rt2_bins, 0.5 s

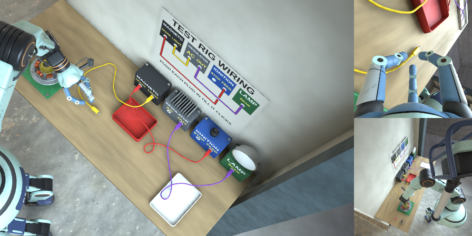R 281 327 43, 54 -46 -71, -30 -89 35, 29, tips 0 -23 146, 19 11 147, -19 11 146. Base. Camera 361 -276 1476, 16 34 -92, 99 -4 16

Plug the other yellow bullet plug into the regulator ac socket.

0 142 108 117 130 127 126 204 128 128 128 128 128 128 128 128 128 128 128 128
